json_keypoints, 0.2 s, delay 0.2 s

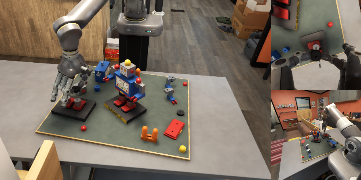R 727 -224 146, -2 -1 -100, 83 -55 -1, 29, tips 0 -28 158, 30 95 176, 0 25 160, -30 99 175. Base. Camera 1499 43 752, -80 -1 -60, -4 100 5
{"arm": {"points": [728.7, -223.3, 265.9, 706.2, -210.5, 146.2, 747.3, -237.5, 145.7], "thumb": [0.0, -27.5, 157.8], "index": [30.3, 94.7, 176.3], "middle": [0.0, 24.9, 159.7], "ring": [-30.3, 98.8, 175.0]}, "base": [0.0, 0.0, 0.000]}

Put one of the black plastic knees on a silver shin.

{"arm": {"points": [728.9, -223.4, 256.1, 712.8, -214.8, 136.3, 741.2, -233.5, 136.0], "thumb": [0.0, -24.3, 156.2], "index": [30.3, 94.5, 176.4], "middle": [0.0, 18.1, 157.0], "ring": [-30.3, 98.5, 175.2]}, "base": [-0.1, 0.0, 0.001]}
